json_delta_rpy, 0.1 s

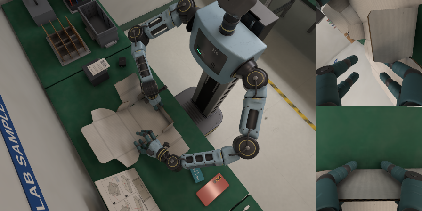R 382 -38 21, -15 -1 -99, -3 100 0, 41, tips 18 -29 132, 19 28 131, -19 28 131, -19 -28 131. L 572 109 107, 27 -91 -30, 54 40 -74, 43, tips 18 31 132, 19 -28 131, -19 -28 131, -19 29 131. Base. Camera 663 366 1102, -24 -32 -91, -83 56 2

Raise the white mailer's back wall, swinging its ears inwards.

{"right": {"grip": 0.38, "thumb": {"thumb_x": -0.4, "thumb_y": 0.1, "thumb_z": -1.0}}, "left": {"position": {"x": -10.1, "y": -0.3, "z": 3.0}, "rotation": {"roll": -0.1, "pitch": -0.2, "yaw": -0.2}, "grip": 0.35}}
